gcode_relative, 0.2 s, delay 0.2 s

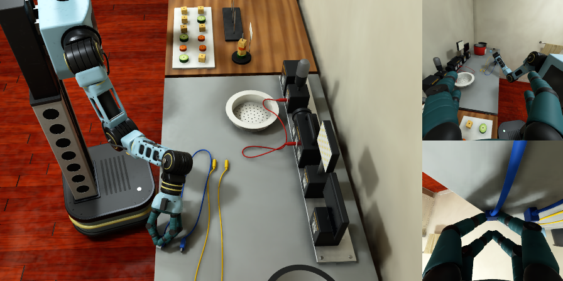R 168 -743 888, -42 -64 -65, 84 -55 1, 14, tips 18 -16 129, 19 14 131, -19 4 131, -19 -5 131. L 431 65 1239, -18 -96 -22, -98 16 11, 112, tips 19 66 131, 19 -66 131, -19 -66 131, -19 66 131. Base. Camera 149 -1308 1981, 18 61 -77, 96 -29 0

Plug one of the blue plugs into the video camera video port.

T1 G91 G1 X9.9 Y3.5 Z18.2 A0.1 B0.1 C2.5 S0.0
